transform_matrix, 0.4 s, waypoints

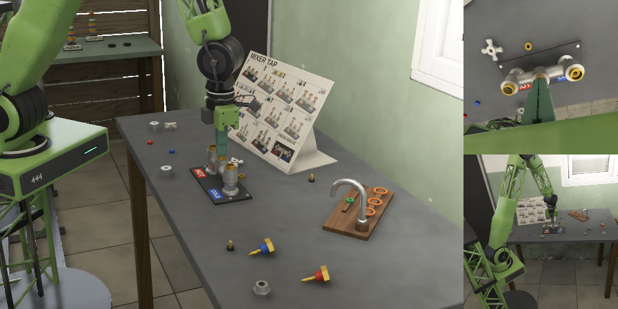R 624 105 72, 0 0 -100, 75 -67 1, 0. Base. Camera 1212 -977 616, -42 81 -40, 89 46 0
matrix: 0.666 0.746 0.005 0.624 0.746 -0.666 -0.003 0.105 0.001 0.006 -1.000 0.072; gripper: 0.000
base: 0.000 0.000 0.000

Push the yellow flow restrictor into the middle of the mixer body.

matrix: 0.666 0.746 0.003 0.624 0.746 -0.666 -0.002 0.105 0.001 0.003 -1.000 0.068; gripper: 0.014
